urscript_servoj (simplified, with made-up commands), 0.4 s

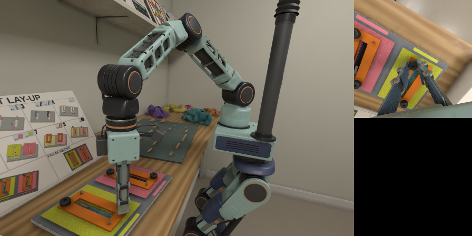R joints -43 51 36 81 -32 58 -135, 266 533 57, 0 1 -100, -66 75 1, 23. Torso joints 335. Base. Camera 47 845 359, 29 -93 -24, -95 -31 6
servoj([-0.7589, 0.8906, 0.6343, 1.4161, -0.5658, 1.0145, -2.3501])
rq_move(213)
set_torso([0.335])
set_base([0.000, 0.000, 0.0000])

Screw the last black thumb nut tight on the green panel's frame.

servoj([-0.8097, 0.8691, 0.5473, 1.4180, -0.4911, 0.9848, -2.1035])
rq_move(224)
